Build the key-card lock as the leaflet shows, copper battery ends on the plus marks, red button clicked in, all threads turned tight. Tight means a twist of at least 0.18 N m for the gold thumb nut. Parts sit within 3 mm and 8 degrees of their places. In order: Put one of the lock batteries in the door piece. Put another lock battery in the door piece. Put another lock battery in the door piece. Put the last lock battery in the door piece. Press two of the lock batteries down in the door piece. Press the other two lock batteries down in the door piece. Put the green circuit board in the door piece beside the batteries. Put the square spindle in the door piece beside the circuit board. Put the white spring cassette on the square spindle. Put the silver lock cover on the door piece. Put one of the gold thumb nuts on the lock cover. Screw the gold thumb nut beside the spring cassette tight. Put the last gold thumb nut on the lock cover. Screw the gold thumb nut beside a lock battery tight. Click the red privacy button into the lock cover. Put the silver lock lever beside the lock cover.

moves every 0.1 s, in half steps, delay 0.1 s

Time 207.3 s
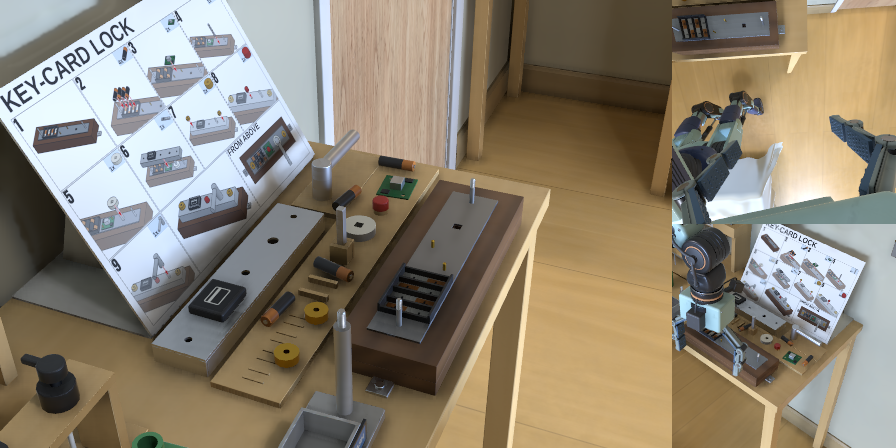C535 R596601475500600500520500598138e580496396

hold
B499497500
B498491500
B497483500
B496475501
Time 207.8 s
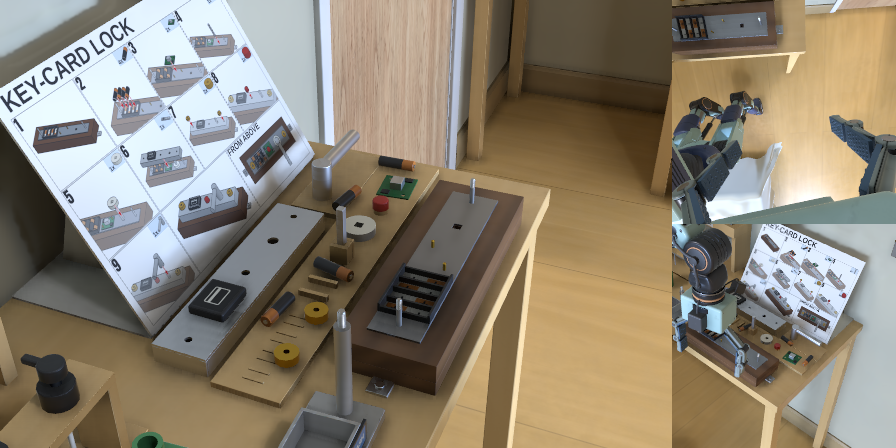C535 R598601479500600501520499598138e582496399

B494471501
B494471500
B495475500
B497482500
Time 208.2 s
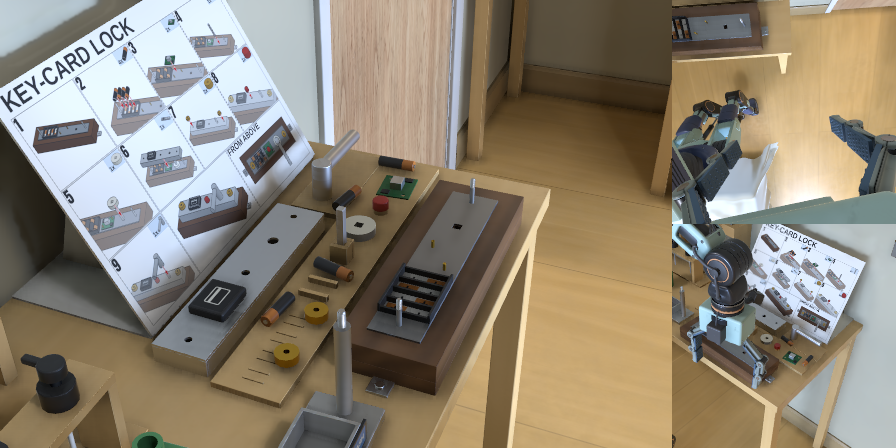C535 R603601491500600500520500598138e587496411

B498491500
hold
hold
hold
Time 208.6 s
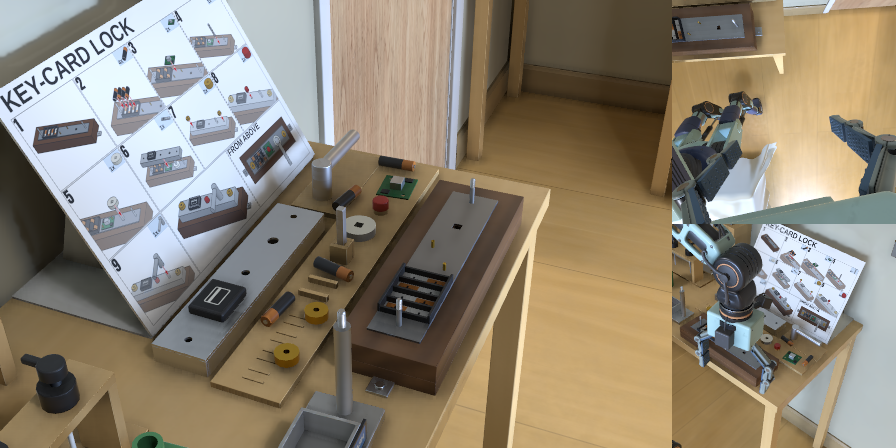C535 R604601493500600500520500598138e588496413

hold
hold
R483506502500500500460
R463516504500500500460
R438528507500502500460
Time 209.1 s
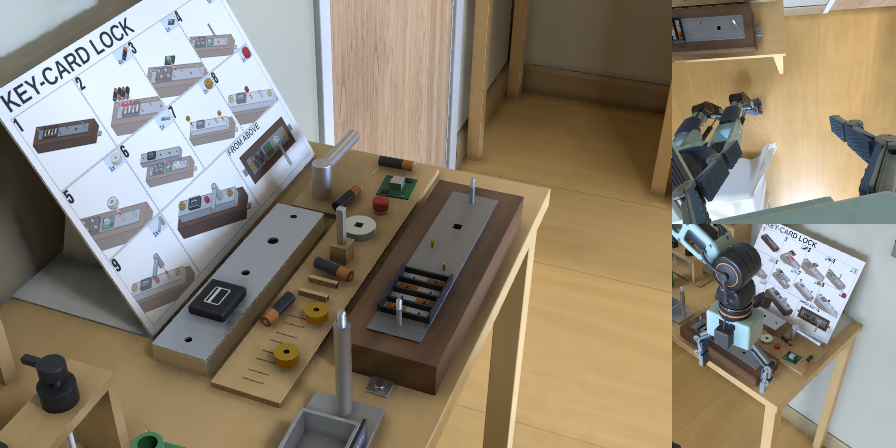C535 R601602493500600501520500598137e587497414

R421534509500506500460
R406540512500508500460
R396544512500510500460
R396544512500512500471
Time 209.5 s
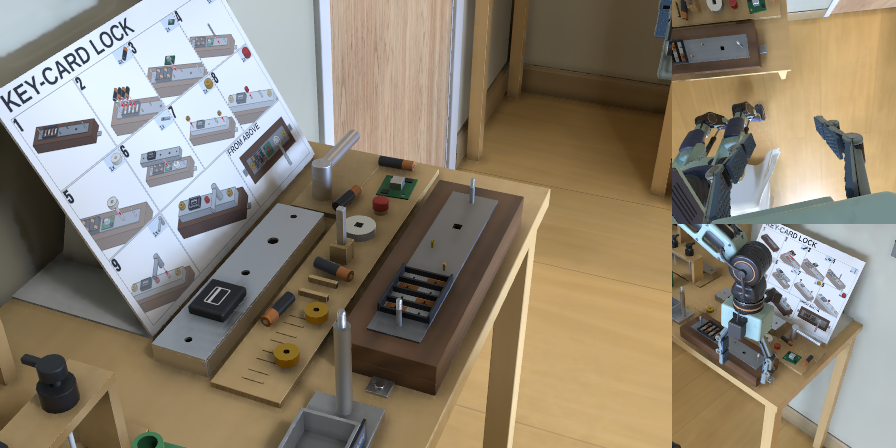C535 R583610495500600500525500597086e580499418

R396542512502512501500
R393544512502512501500
R393546512500512500500
R396544512500512500500
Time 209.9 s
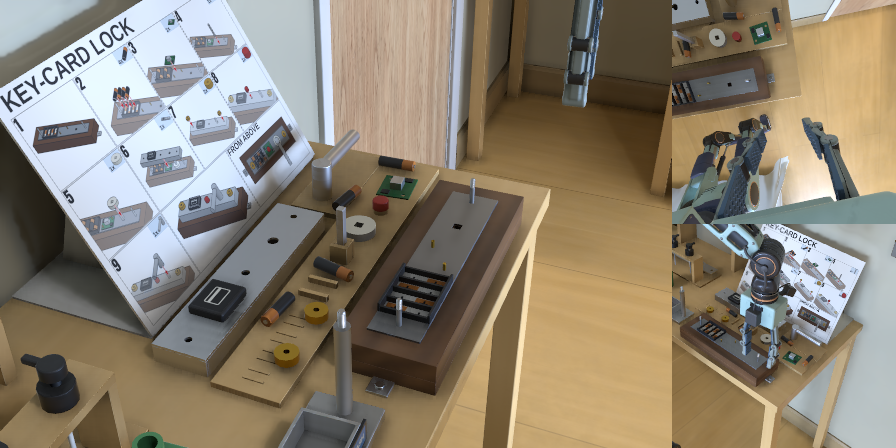C535 R559620498500600500534500594065e569505424

R392544511502512501500
R394544511502512501500
R393546512502514501500
R395544514502512501500
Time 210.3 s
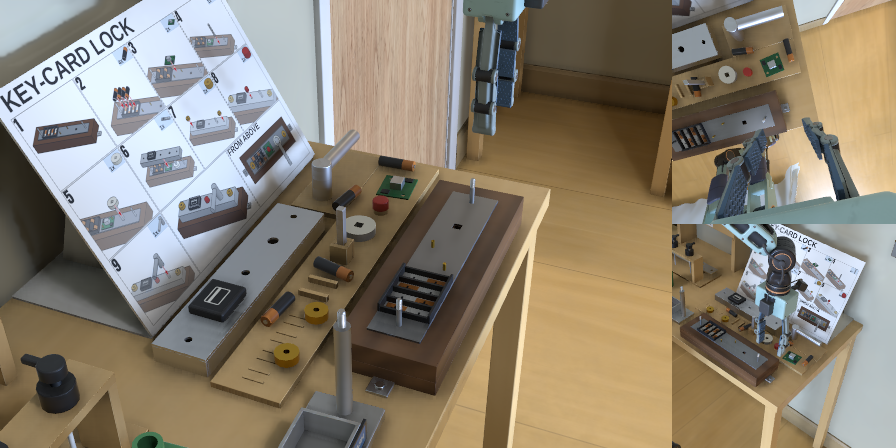C535 R536630500501600500543500590065e556514430

R395544514502512501500
R393546512500512503500
R399544512500510503500
R410538510502508501500
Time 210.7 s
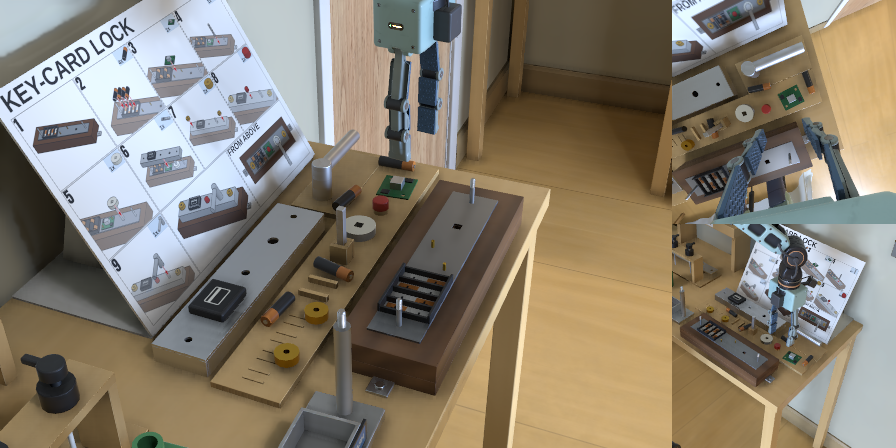C535 R512640503500600499551500586065e543527435

R424534509502506501500
R448536507
R469540504
R486532502
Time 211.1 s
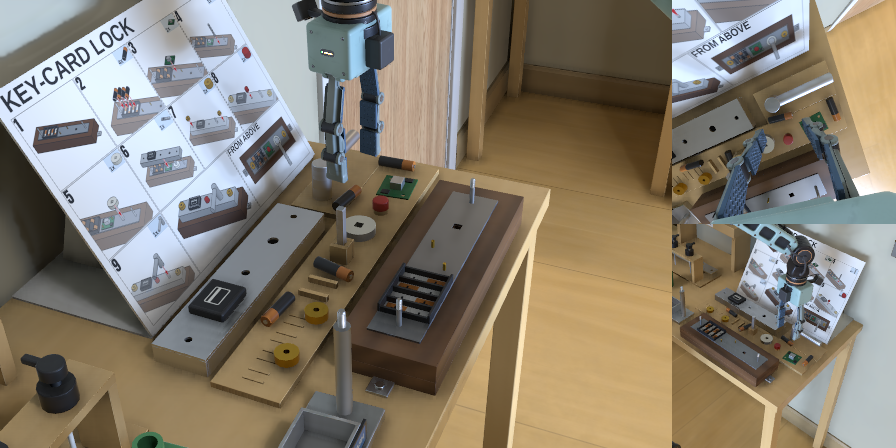C535 R498648504500600500554500584065e536538438

R497520500
R502508501
hold
R500500500
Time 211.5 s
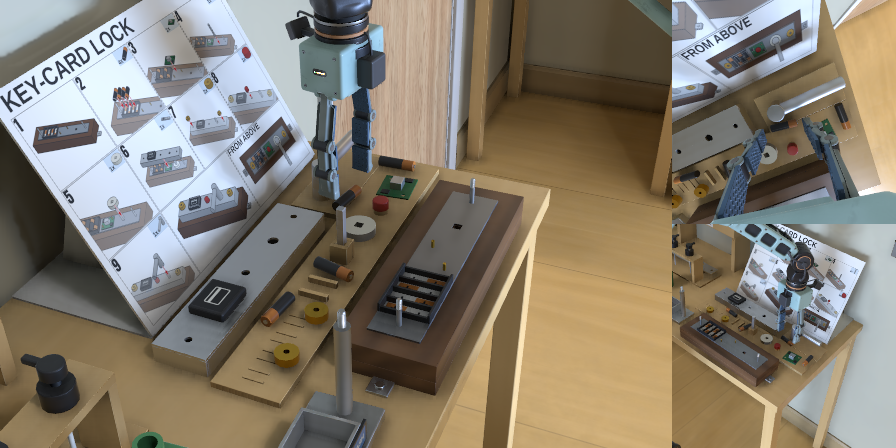C535 R497652504500600500554500584065e536539438

hold
R500502500
R500514500
R501526498498502499500
R503528500
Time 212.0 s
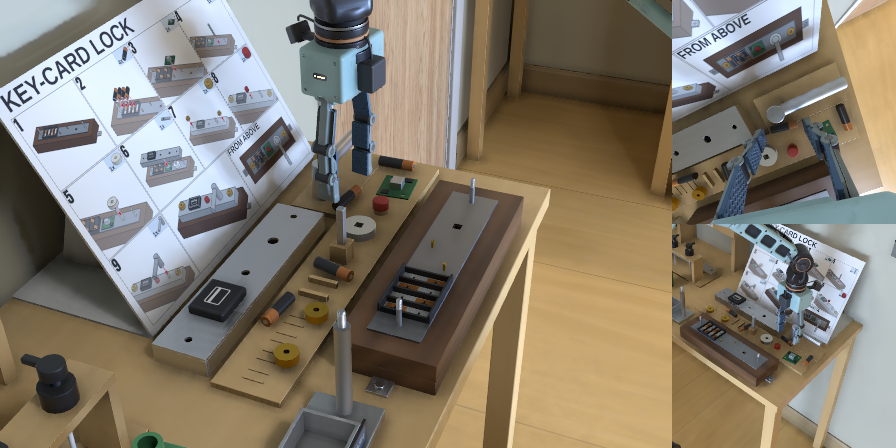C535 R497655504500600499555500584065e535541439

R502520501
R500510500
hold
hold
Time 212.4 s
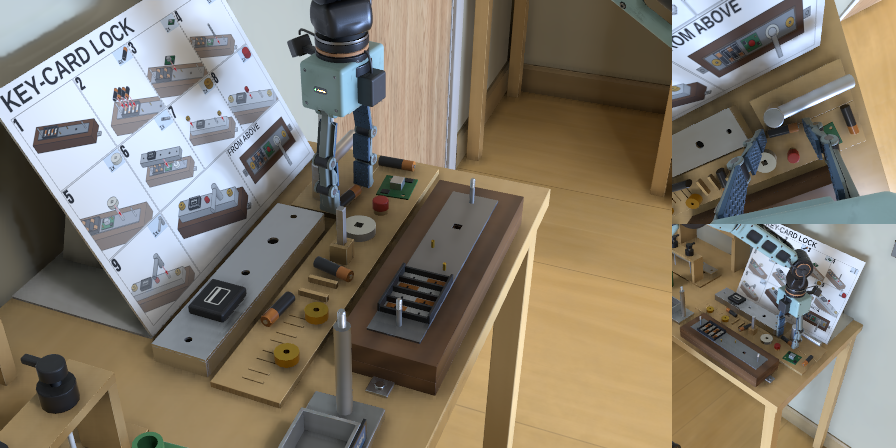C535 R497658504500600499555500584065e535543440

R500500500502500501480
hold
hold
hold
hold
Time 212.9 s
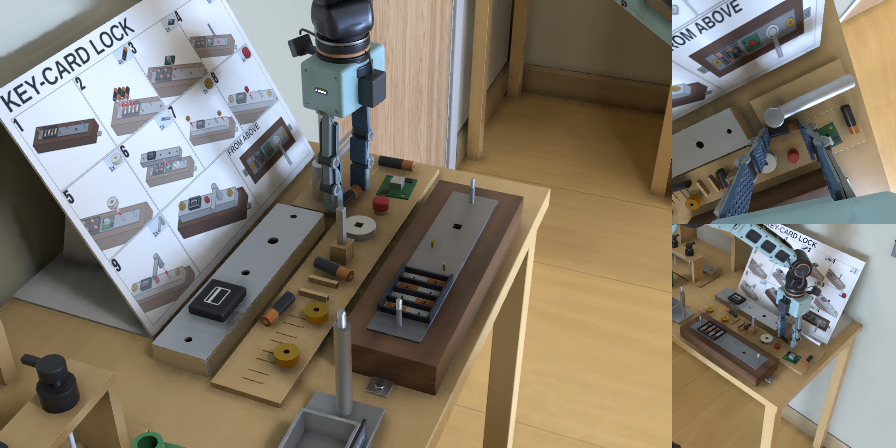C535 R497658504500600500555500584050e535542439

hold
R500500500500500500493
R500500500500500500504
hold
hold
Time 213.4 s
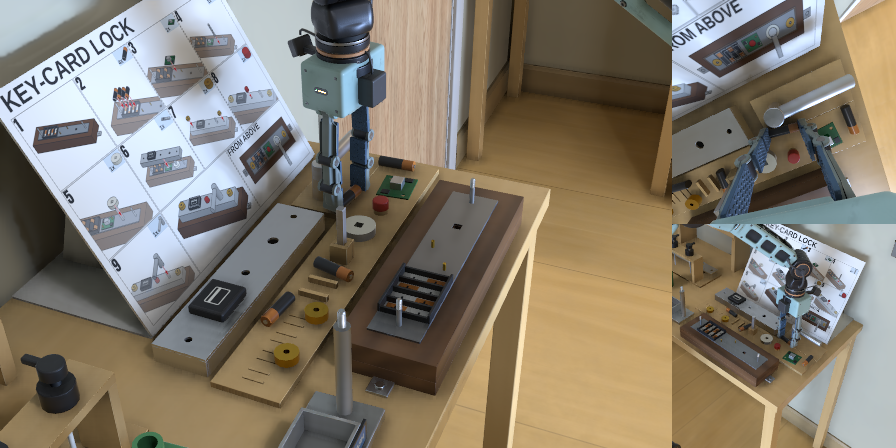C535 R497658504500600500555500584050e535542439

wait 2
R500480500
R501462496500498500500
R505450481498490499500
R509454463498480499500e506452467
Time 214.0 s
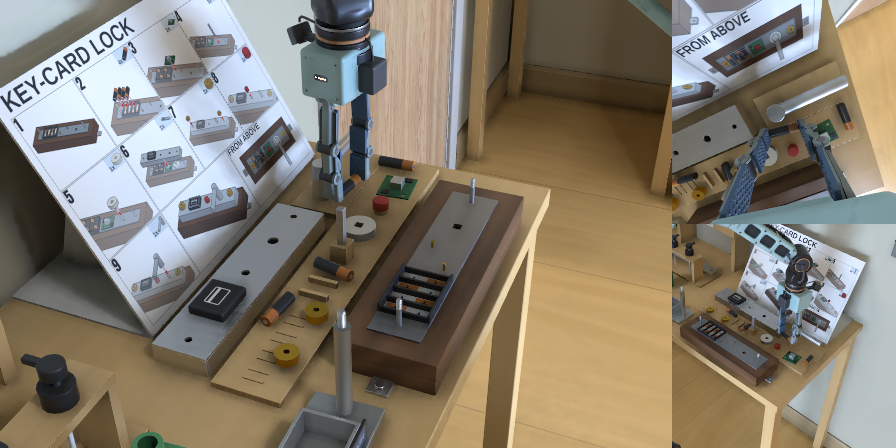C535 R498651503500600500552500585050e536537437

R513464442500462500500e512440459
R519478421500440500500
R524486402498420499500
R527486389498406499500
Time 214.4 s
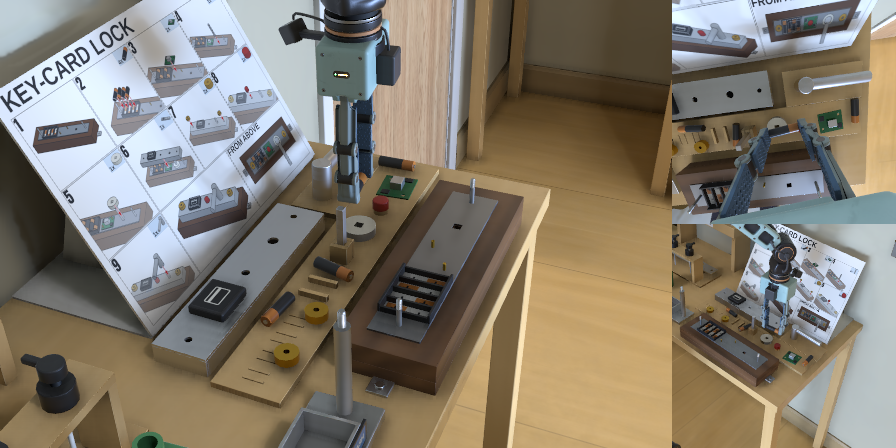C535 R501645486500600500511500599050e542522428

R528486384498402499500
R528486384498400499500
R528486384497400498500
R528484384497402498500
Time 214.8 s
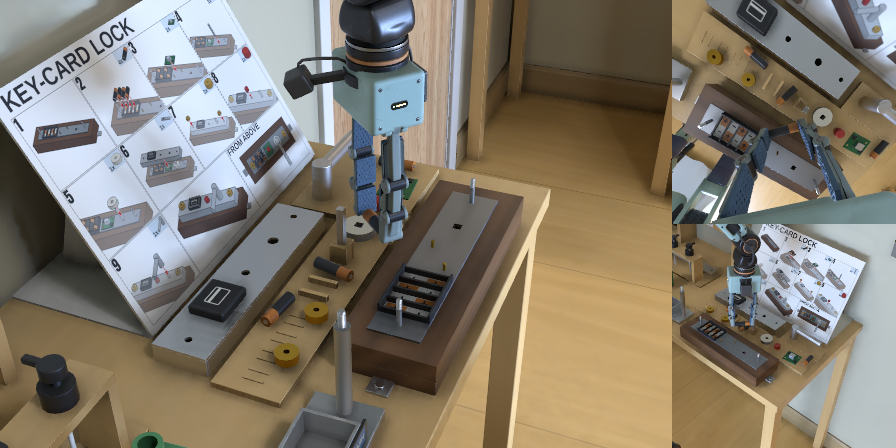C535 R508642460500600501439499579050e552509418

R524486396498418499500
R521490409497436500500
R515504433497462500500
R509518459498486499500
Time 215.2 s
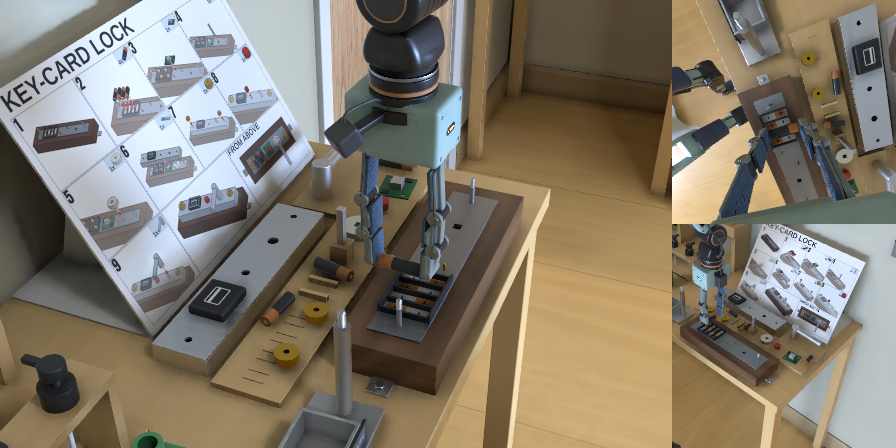C535 R512640441499600501409499542050e559502410

R505524478498496499500
R502520494
hold
R499502502
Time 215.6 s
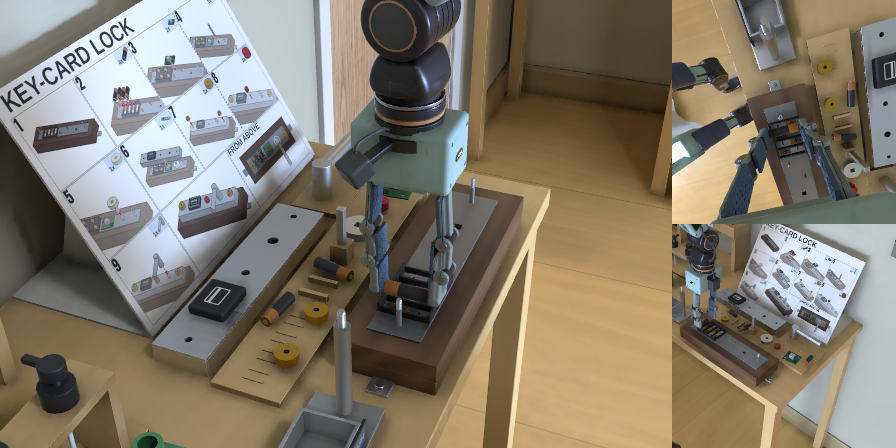C535 R513644438500600500408500540050e557503411

hold
hold
R500504500
R500508500
R500510500
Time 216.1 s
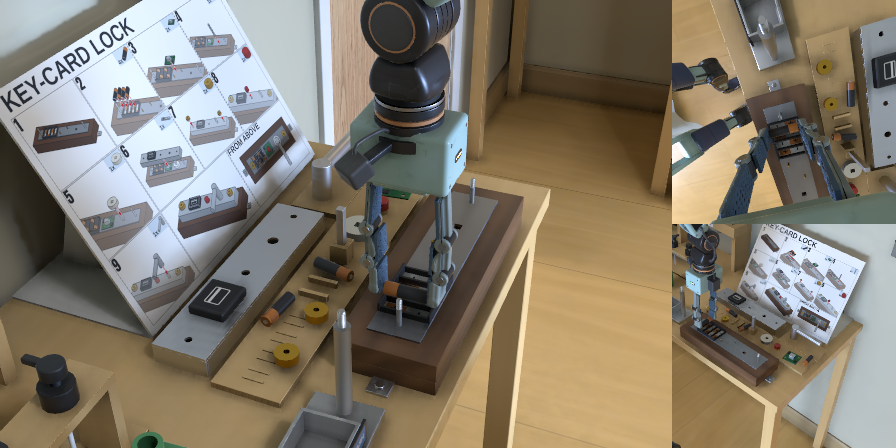C535 R513645438500600500408500540050e557504411

R500512500
R500512500
R500512500500500500510
R500508500500500500507
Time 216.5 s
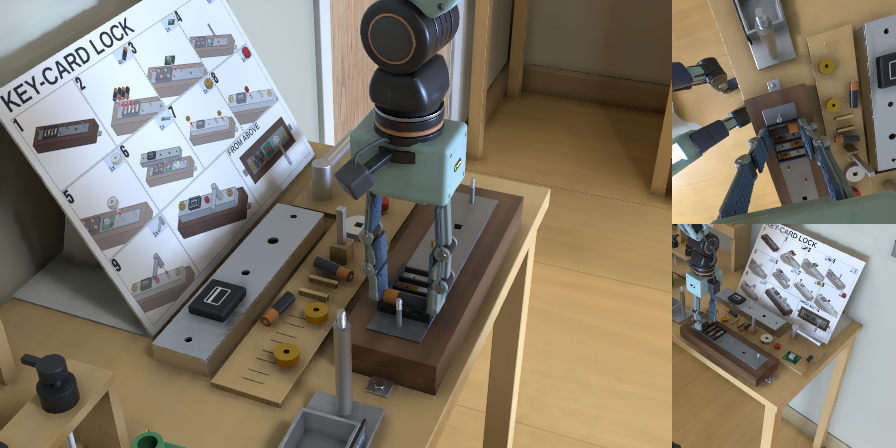C535 R513647438500600500408500540050e555505413

hold
hold
hold
R500496500
R500492500
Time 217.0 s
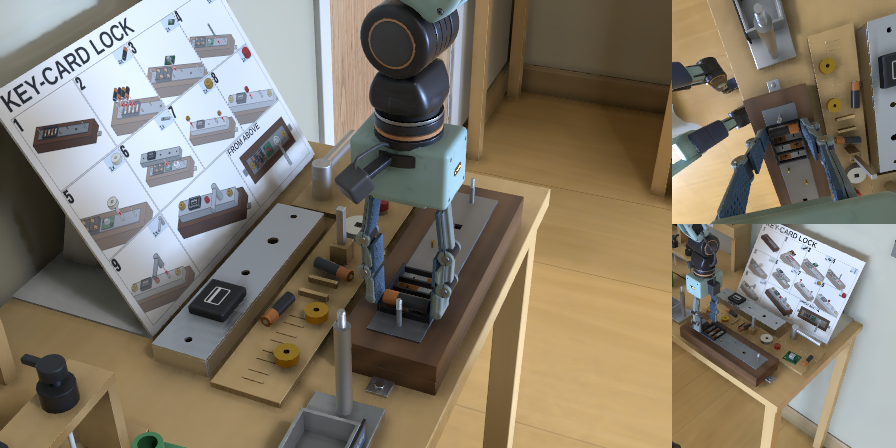C535 R513648438500600500408500540057e555505413

hold
hold
hold
R500482500
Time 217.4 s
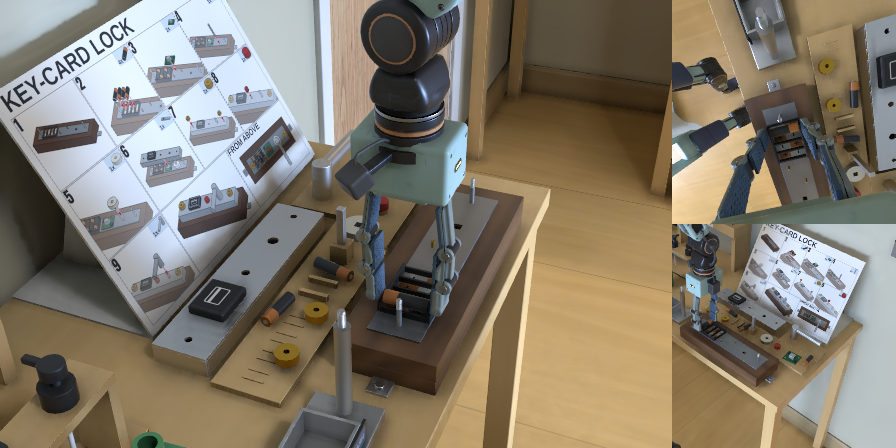C535 R513647438500600500408500540057e556505412

R497466500500500500462
R483466505
R463476511500502500500
R434488519500504500500
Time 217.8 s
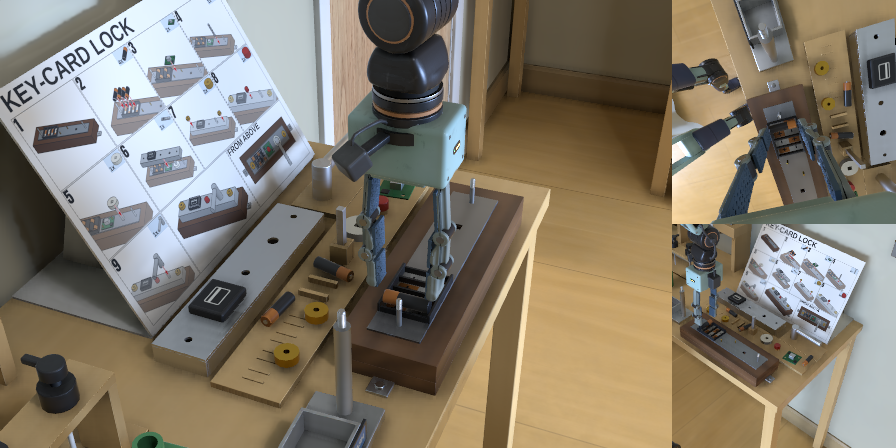C535 R510641439500600500408500540038e557503410

R413498526500506500500
R401502529500508500500
R400504530500508500500
R413512526502508501500
